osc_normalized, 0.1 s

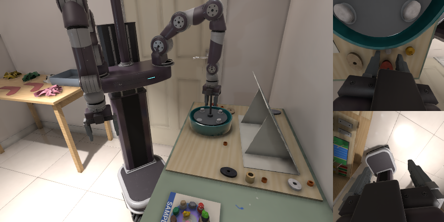R 346 -237 935, 0 0 -100, -17 -98 0, 94. L 265 384 866, 0 -1 -100, -85 -53 0, 41. Base. Camera 1044 -270 1367, -80 37 -47, 45 89 -6

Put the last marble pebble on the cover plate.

[0.000, 0.000, 0.000, 0.000, 0.000, 0.000, -1.00, -0.003, -0.002, -0.036, 0.006, -0.002, -0.008, 0.12, 0.000, 0.000, 0.000]
